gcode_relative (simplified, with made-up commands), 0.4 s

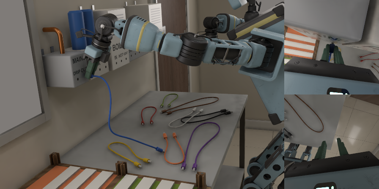R 368 -340 230, 0 1 -100, 44 -90 -1, 35. L 640 586 344, 46 0 -89, 0 -100 0, 14. Base. Camera -45 1656 613, 39 -88 -28, -92 -38 -7

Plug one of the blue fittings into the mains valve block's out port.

T2 G91 G1 X7.4 Y0.0 Z0.3 A0.0 B0.0 C0.0 S0.1
M100 (base) 0.0 -0.1 0.0
